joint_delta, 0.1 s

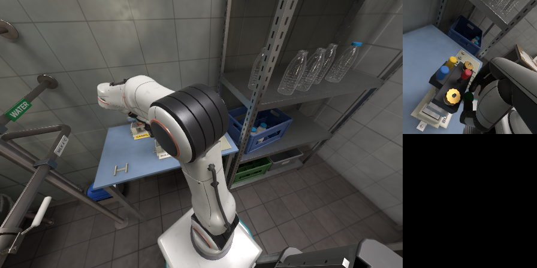R joints -7 7 103 -67 110 90, 506 -70 965, 0 0 -100, -39 -92 0, 11, tips 24 42 154, 26 86 156, 9 63 94, -14 60 83, -31 58 76. Torso joints 392. Base. Camera 3 104 1461, 54 -46 -70, -65 -76 0

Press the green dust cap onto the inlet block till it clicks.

R501504507506488509489t502512496i502490496m500500497r500501497l500500498 B500500500
